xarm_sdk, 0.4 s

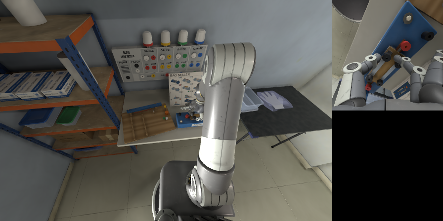R 536 -59 945, 1 0 -100, 77 64 1, 33, tips 0 -30 176, 30 123 159, 0 27 178, -30 124 157. Base. Camera 15 158 1683, 61 1 -79, 2 -100 0
arm.set_servo_cartesian([535.5, -59.2, 944.6, 179.7, 0.2, 129.6])
arm.set_gripper_position(186)
arm.move_thumb(0.0, -29.6, 175.9)
arm.move_index(30.3, 123.1, 158.5)
arm.move_middle(0.0, 27.0, 178.1)
arm.move_ring(-30.3, 124.2, 157.5)
base.move(0.0, 0.0, 0.0)

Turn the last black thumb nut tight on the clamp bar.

arm.set_servo_cartesian([535.7, -62.1, 957.7, 179.7, 0.2, 130.1])
arm.set_gripper_position(183)
arm.move_thumb(0.0, -29.3, 175.8)
arm.move_index(30.3, 125.4, 156.2)
arm.move_middle(0.0, 27.3, 178.0)
arm.move_ring(-30.3, 125.3, 156.2)
